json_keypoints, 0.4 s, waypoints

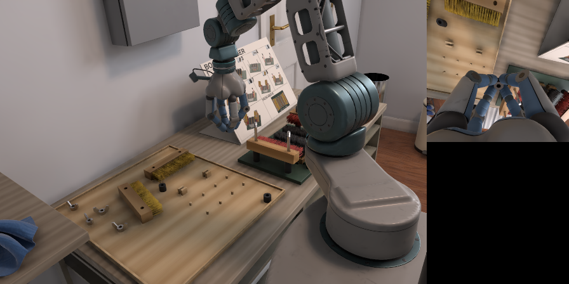R 510 -210 152, 1 0 -100, -54 -84 0, 13, tips 0 -14 157, 17 0 157, 0 18 157, -16 0 156. Base. Camera -45 499 584, 58 -67 -47, -78 -62 -8
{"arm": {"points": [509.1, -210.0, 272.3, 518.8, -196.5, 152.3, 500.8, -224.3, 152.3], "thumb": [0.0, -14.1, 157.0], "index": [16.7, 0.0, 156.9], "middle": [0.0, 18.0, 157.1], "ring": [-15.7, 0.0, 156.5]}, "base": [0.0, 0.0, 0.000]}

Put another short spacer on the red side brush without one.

{"arm": {"points": [467.9, -270.2, 301.8, 473.1, -261.2, 181.9, 462.1, -277.9, 181.8], "thumb": [0.0, -2.3, 151.0], "index": [0.2, 0.0, 147.7], "middle": [0.0, 0.8, 148.6], "ring": [-1.3, 0.0, 149.0]}}
